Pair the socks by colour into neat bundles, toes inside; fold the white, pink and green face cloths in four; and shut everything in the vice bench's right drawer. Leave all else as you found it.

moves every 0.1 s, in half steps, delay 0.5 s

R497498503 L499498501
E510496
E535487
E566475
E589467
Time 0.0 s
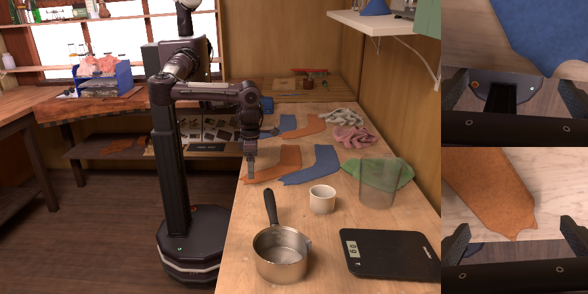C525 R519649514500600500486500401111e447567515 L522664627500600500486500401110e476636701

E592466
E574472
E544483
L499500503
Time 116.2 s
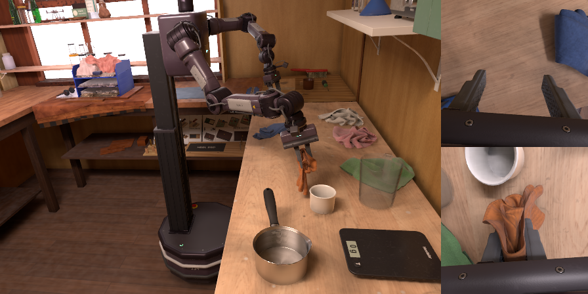C525 R562633486524596487404526513019e493595564 L569627666522596486446500416068e540537745

hold
hold
R499498502
hold
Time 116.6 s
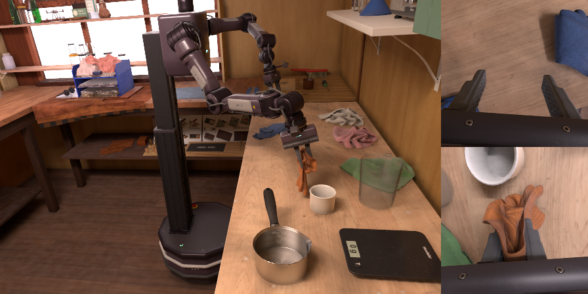C525 R562634486524596487404526513019e493595564 L569627666522596486446500416068e540537745

R497500503
R494504502
R490510503502500499500
R485518504504500501500
R482524503505500503500
R480524502
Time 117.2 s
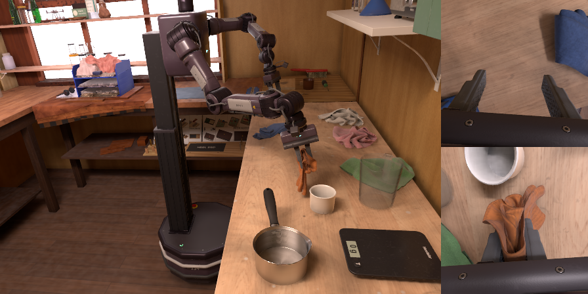C525 R562634486524596487404526513019e493595564 L569627666522596486446500416068e540537745

R478522502503502503500
R476520505504500505500
R474518503504500505500
R474520503503500503500
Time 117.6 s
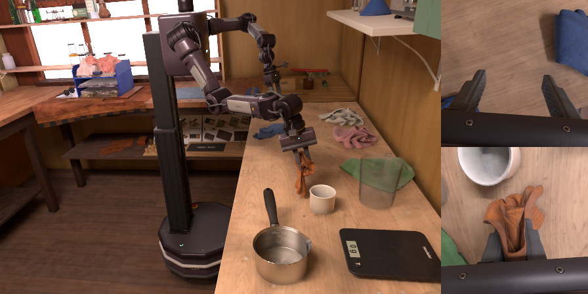C525 R560637487524597489404525513019e492595564 L569627666522596486446500416068e540537745

R474520503504500505500
R474520505504502505500
R474518503504502505500
R474518505504500507500
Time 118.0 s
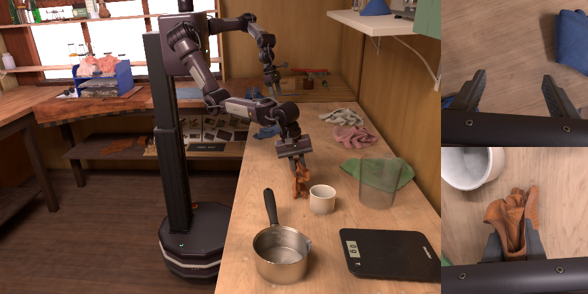C525 R555643487521598492403522513019e490596564 L569627666522596486446500416068e540537745

R474518503504500507500
R474520503504500507500
R473520506505500509500
R473520506503500512500
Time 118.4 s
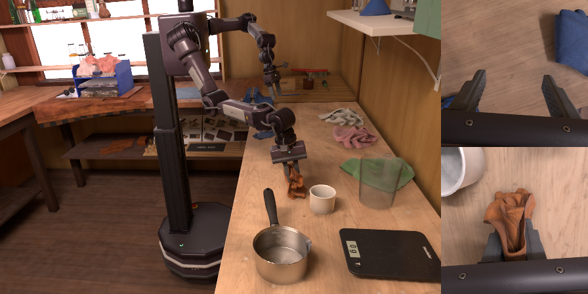C525 R551647487518598494403518514019e489597564 L569627666522596486446500416068e540537745

R478514504501500512500
R485508504501502510500
R491504505
R495502504501500502500
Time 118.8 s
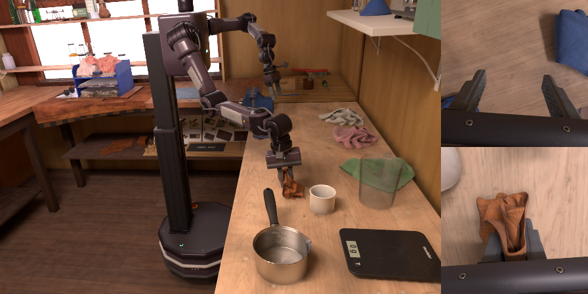C525 R545653487512599498402512514019e486598563 L569627666522596486446500416068e540537745

hold
R499498502
hold
hold
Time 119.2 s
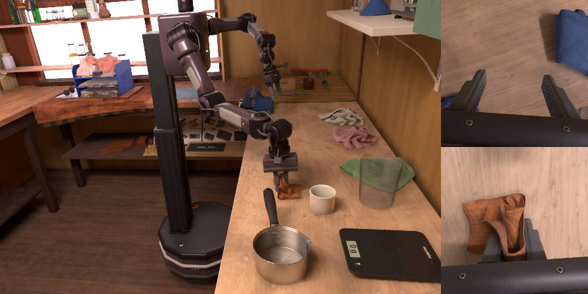C525 R541656488504600499401504514019e485597562 L569627666522596486446500416068e540537745

hold
R504498501500500500505
R509498502500500500510
R511496501501500502509
R512496499501500502523
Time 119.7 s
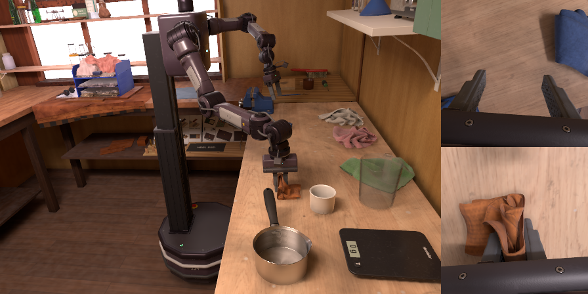C525 R541656488504600499401504514019e485597562 L569627666522596486446500416068e540537745

R512498499
R511498501498500501526
R511496501
R511496501501500502534
R511496501
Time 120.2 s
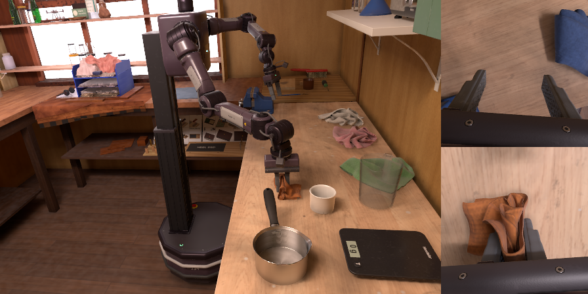C525 R543656487503600500401503513029e487595560 L569627666522596486446500416068e540537745

R511496501500500500519
R511498501
R511496501501500502514
R511496501
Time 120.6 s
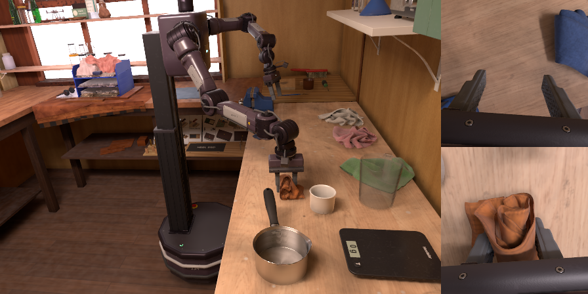C525 R546656487502600499401502513057e489593558 L569627666522596486446500416068e540537745

R511496501500500500514
R511496501500500500500
R509496502
hold
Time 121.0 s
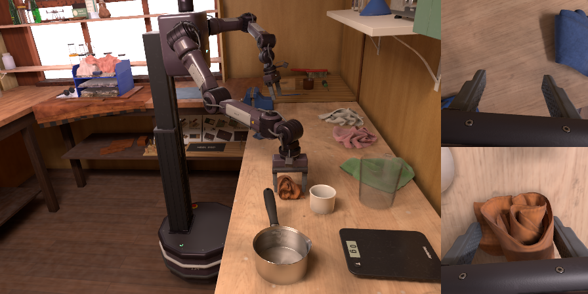C525 R549656486501600500401501513089e491591556 L569627666522596486446500416068e540537745

R501496502498500501500
hold
hold
R497498503
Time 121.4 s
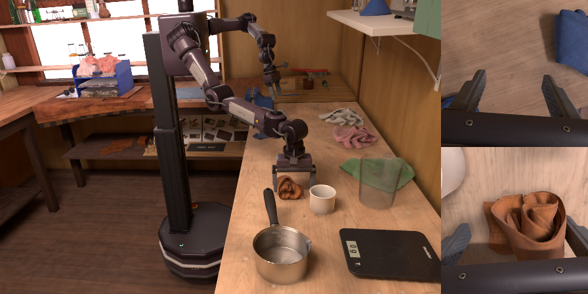C525 R551656486500600501401500513110e493588555 L569627666522596486446500416068e540537745

hold
hold
hold
R500496506
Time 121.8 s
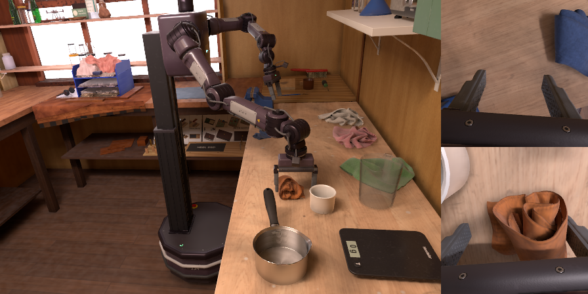C525 R552656486500600500401500513110e493588555 L569627666522596486446500416068e540537745

hold
hold
hold
hold
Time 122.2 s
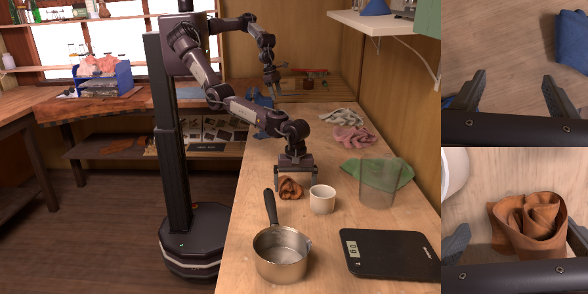C525 R552656486500600500401500513110e493588555 L569627666522596486446500416068e540537745

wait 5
R499494502
R501488504
R503482503
R505480503
R509482502
R513484501
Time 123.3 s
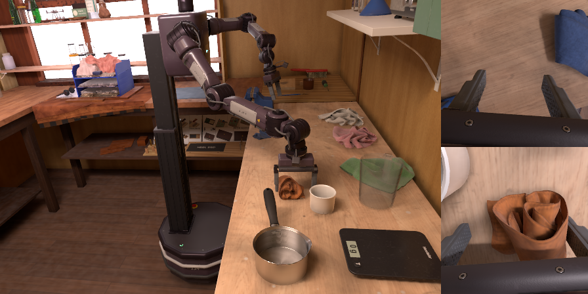C525 R552656486500600500401500513110e493588555 L569627666522596486446500416068e540537745

R515486500
R515488500
R515486500
R513484501499500498500
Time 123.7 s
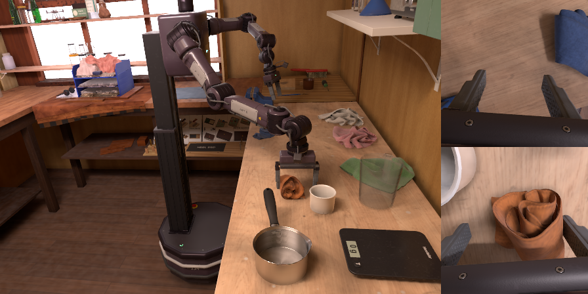C525 R554653486500600500401500513110e494588555 L569627666522596486446500416068e540537745

R511482503501500496500
R510482505501500496500
R508484506499500496500
R505488505499500496500
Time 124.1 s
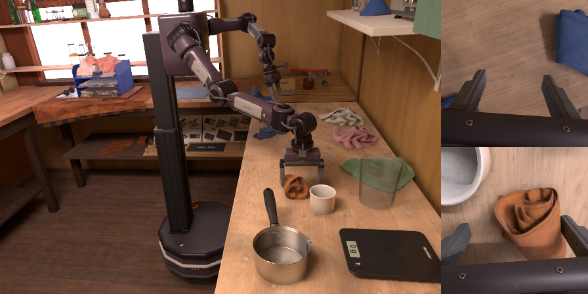C525 R558650485500600500401500513110e497583553 L569627666522596486446500416068e540537745

hold
hold
hold
hold
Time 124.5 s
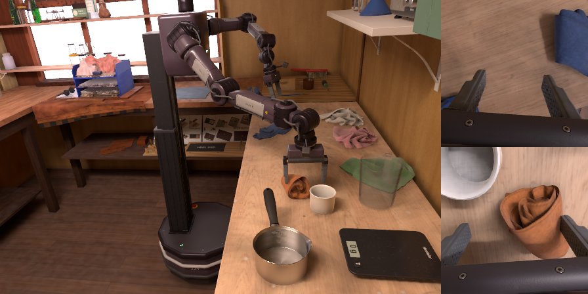C525 R561647485503600500401503514110e498583553 L569627666522596486446500416068e540537745

hold
R501480510496498495500
R503462518493494491500
R505448532490490488500
R507438546488488487500
R506448563491486492500
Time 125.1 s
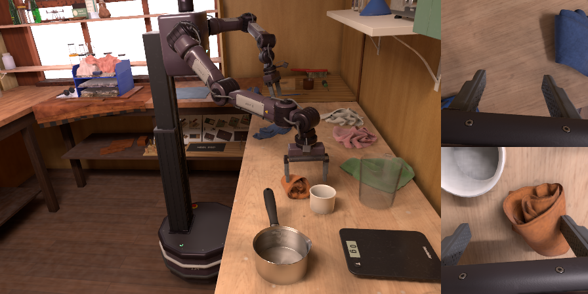C525 R561647485503600500401503513110e498583553 L569627666522596486446500416068e540537745

R507464575495484497500
R509478581498482499500
R507482583498484501500
R505484582498486501500
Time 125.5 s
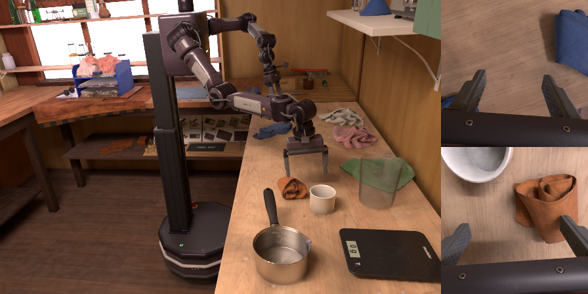C525 R562640489510599495401510509110e496590559 L569627666522597486446500416068e540537745

R505486582498488501500
R503488584500488500500
R503490584500488500500e493514540
R505492584500488500500
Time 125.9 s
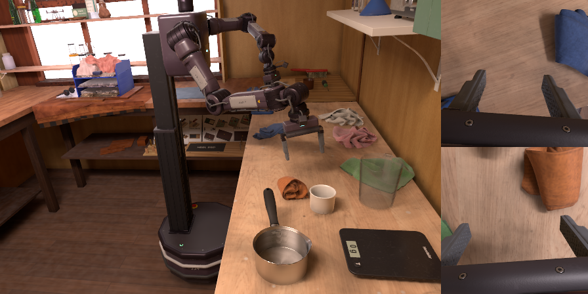C525 R564631506515599492401514495110e491599572 L569627666522596486446500416068e540537745

R505494584500488500500
R503496582500488500500
R503498582500486500500
R503500582501486502500
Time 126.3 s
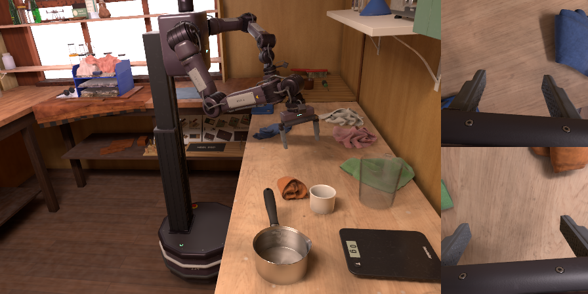C525 R566628524515598492402514485110e487604581 L569627666522596486446500416068e540537745

R503500584502488501500
R503502584502488501500
R501504583501488502500
R500504581501488502500
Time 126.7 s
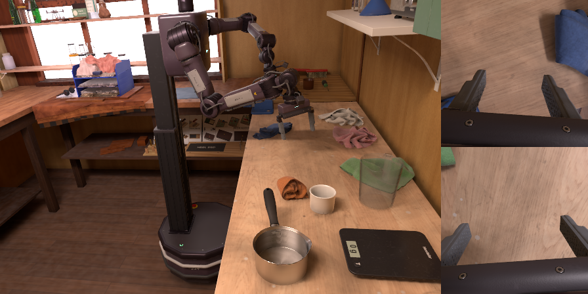C525 R567627543516598493404514476110e483607588 L569627666522596486446500416068e540537745

R501504583501488502500
R498506582501488504500
R498506582501488504500
R498508582501488504500
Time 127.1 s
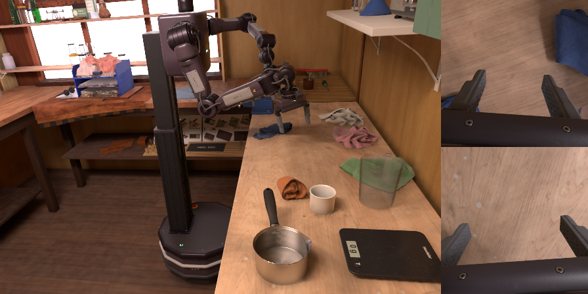C525 R568628561515599495407513467110e480608593 L569627666522596486446500416068e540537745

R498508582501490504500
R496508582501492504500
R496508582501492504500e507498517
R496512580501494504500e509498518
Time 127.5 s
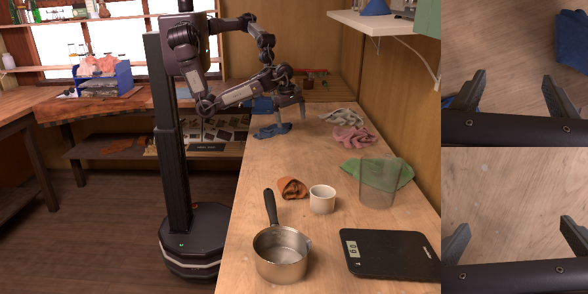C525 R569629578514599496409511459110e478609595 L569627666522596486446500416068e540537745

R496514580501496504500e511496518
R493516579502496506500
R491520577502496508500
R488524576502496508500
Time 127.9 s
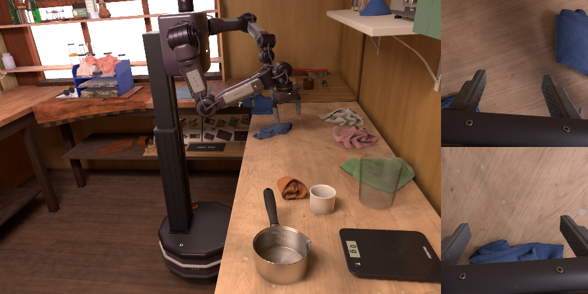C525 R569631598511599497413508452110e478609598 L569627666522596485446500416068e540537745

R490526574502496508500
R492522559504498507500
R493516540
R493508521502500501500
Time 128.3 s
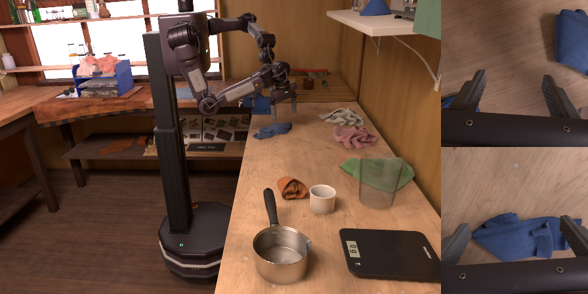C525 R568634614507600498414505449110e479608601 L569627666522596485446500416068e540537745

hold
R498498499
R498498499500500500500
hold
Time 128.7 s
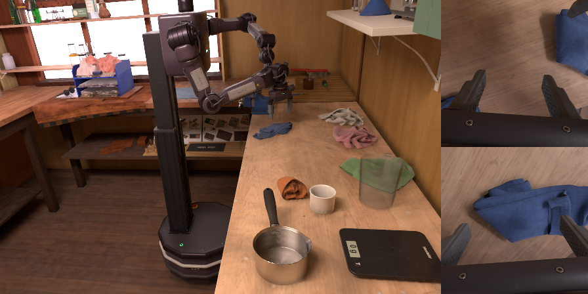C525 R566640631501600500415500447110e481607606 L569628667522596485446500416068e540537745

R499504496
R499508496500500500494
R499518496
R498526494500500500492
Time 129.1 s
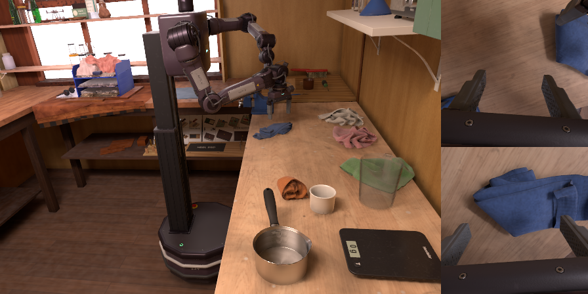C525 R566641633500600500415500447110e481607606 L569627667522596485446500416068e540537745

R498530494
R498530494
R496530495
R497528497
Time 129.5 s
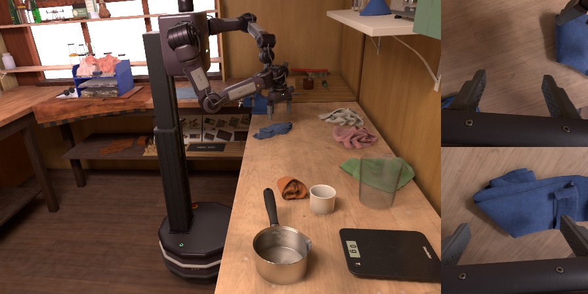C525 R566642633500600500415500447110e481607606 L569627667522596485446500416068e540537745

R497530497
R497528497
R495520497
R495512497
